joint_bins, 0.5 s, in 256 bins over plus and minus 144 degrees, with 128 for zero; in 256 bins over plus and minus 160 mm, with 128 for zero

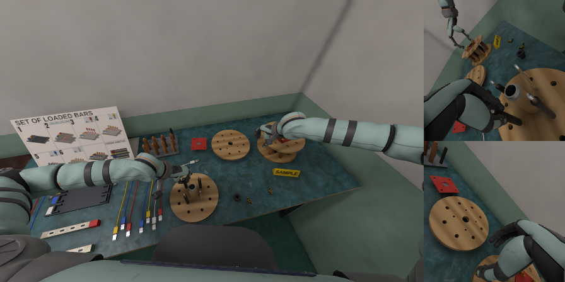R joints 69 64 -83 105 65 -51 68, 509 -199 172, 0 0 -100, 94 34 0, 42, tips 13 12 105, 20 66 105, 6 67 106. L joints 38 63 -67 128 57 -54 37, 328 132 109, 0 1 -100, -55 83 1, 6, tips 13 -28 105, 20 -45 106, 6 -48 105. Torso joints 384. Base. Head 3 49. Camera 80 4 662, 65 3 -76, 5 -100 0

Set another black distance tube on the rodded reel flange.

128 128 128 128 128 128 128 135 128 128 128 128 128 128 128 128 128 126 126 127 125 126 130 127 0 127 129 128 129 128 128 128 128 128 128 128 128 128 128 128
